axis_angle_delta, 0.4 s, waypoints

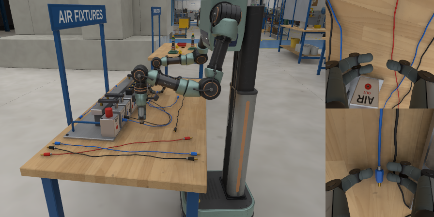R 393 -411 -11, 0 1 -100, 99 -15 0, 23, tips 0 -21 129, 12 20 131, -12 20 131. L 459 299 80, 0 0 -100, -4 100 0, 23, tips 0 21 129, 12 -20 130, -12 -20 131. Base. Camera 375 1413 584, -1 -93 -37, -100 2 -1

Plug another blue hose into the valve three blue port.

right position: 0.0 0.0 0.0; gripper: 1.2; thumb: 0.0 0.6 0.0; index: 0.0 -0.5 0.0; middle: 0.0 -0.5 0.0
left position: 0.0 0.0 0.0; gripper: 2.3; thumb: 0.0 0.0 0.0; index: 0.0 0.0 0.0; middle: 0.0 -0.1 0.0
base: 0.0 0.0 0.0
